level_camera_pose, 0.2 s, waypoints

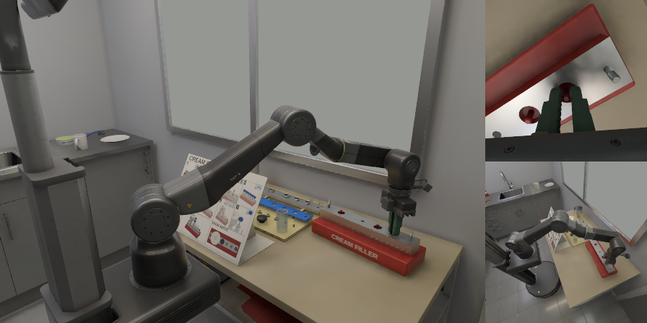R 471 558 948, 0 100 0, 19 0 -98, 11. Base. Camera 665, -1 32 95, 100 2 0
R618640487500600500519500402011 B500500500

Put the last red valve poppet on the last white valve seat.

R618639487500600500519500402020
